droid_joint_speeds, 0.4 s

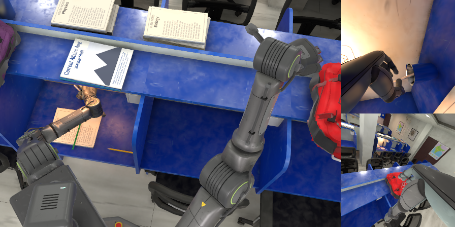R joints 120 13 37 15 -109 32, 745 -8 1763, 13 15 -98, 99 -11 11, 114, tips 18 -13 147, 25 124 148, 5 125 149, -15 125 145, -33 123 122. L joints -6 35 85 -32 -72 32, 385 765 873, -41 69 -60, -82 -57 -9, 7, tips 21 -38 128, 21 -74 130, 7 -52 88, -12 -46 77, -25 -46 69. Torso joints 922. Camera 166 -240 2563, 28 33 -90, 81 -59 4

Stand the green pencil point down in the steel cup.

[0.00, 0.00, 0.00, 0.00, 0.00, 0.00, 0.00, 0.000, 0.000, 0.000, 0.000, 0.000, 0.000, 0.000, 0.000, 0.000, 0.000, 0.000, 0.000, 0.000, 0.000, 0.000, 0.00, -0.03, 0.16, -0.01, -0.17, 0.00, 0.91, 0.000, 0.010, 0.000, 0.000, -0.007, -0.001, 0.000, 0.000, 0.000, 0.000, -0.003, 0.003, 0.000, 0.000, 0.000, 0.000]
